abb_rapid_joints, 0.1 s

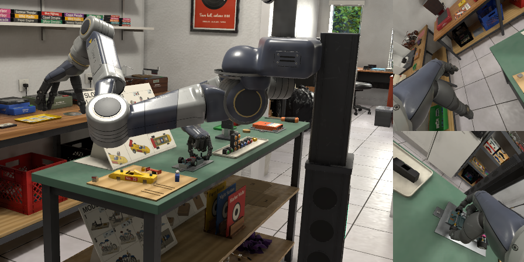R joints 55 87 -113 67 110 -105 -160, 383 -389 26, -4 1 -100, -98 17 4, 34, tips 13 14 124, 15 80 125, 6 45 62, -11 43 56, -22 42 51. L joints 32 84 -52 86 52 -99 37, 585 177 275, 0 0 -100, -100 0 0, 96, tips 15 12 123, 21 -106 124, 4 -106 125, -13 -107 122, -28 -104 102. Torso joints 587. Base. Camera -181 1237 499, 33 -92 -21, -94 -34 4
T_ROB_R: MoveAbsJ [55.3,87.4,-112.6,66.8,110.2,-105.4,-160.4], vmax, fine, tool0;
T_ROB_R: g_MoveTo 33.9;
T_ROB_R: Set_thumb [13.1,13.6,123.9];
T_ROB_R: Set_index [15.1,80.3,125.1];
T_ROB_R: Set_middle [6.4,44.7,62.4];
T_ROB_R: Set_ring [-10.5,43.1,55.7];
T_ROB_R: Set_little [-21.7,41.8,50.7];
T_ROB_L: MoveAbsJ [32.0,83.6,-52.5,85.6,52.0,-98.6,36.9], vmax, fine, tool0;
T_ROB_L: g_MoveTo 96.0;
T_ROB_L: Set_thumb [15.1,12.0,123.1];
T_ROB_L: Set_index [21.1,-105.7,124.2];
T_ROB_L: Set_middle [4.0,-106.2,125.3];
T_ROB_L: Set_ring [-12.5,-106.9,121.5];
T_ROB_L: Set_little [-28.1,-104.4,102.2];
Set_torso [587.0];
Set_base [0.0,0.0,0.0];

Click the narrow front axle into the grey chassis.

T_ROB_R: MoveAbsJ [55.0,87.9,-112.6,67.6,110.1,-105.9,-158.8], vmax, fine, tool0;
T_ROB_R: g_MoveTo 19.1;
T_ROB_R: Set_thumb [16.6,37.7,120.5];
T_ROB_R: Set_index [16.9,56.8,121.5];
T_ROB_R: Set_middle [6.3,44.7,62.3];
T_ROB_R: Set_ring [-10.8,43.3,55.5];
T_ROB_R: Set_little [-21.1,41.8,50.5];
T_ROB_L: MoveAbsJ [32.1,83.7,-52.3,85.7,52.1,-98.8,36.9], vmax, fine, tool0;
